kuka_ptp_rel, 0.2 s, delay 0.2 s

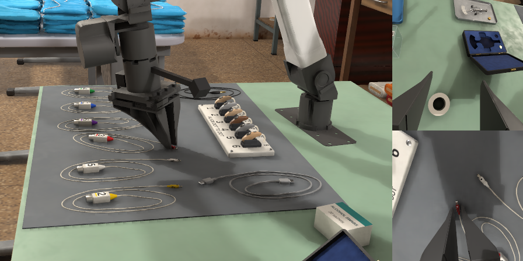R joints 1 24 100 63 90 57, 365 -259 14, -14 0 -99, 82 56 -12, 13. L joints -52 -25 148 46 41 111, 299 354 106, 66 -37 -65, -41 -91 10, 75. Camera 636 554 379, -34 -86 -37, -94 34 5

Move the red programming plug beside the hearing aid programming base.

R: PTP_REL {A1 0.00, A2 0.00, A3 0.00, A4 -0.26, A5 -0.12, A6 0.08}
R: GRIP(0.0)
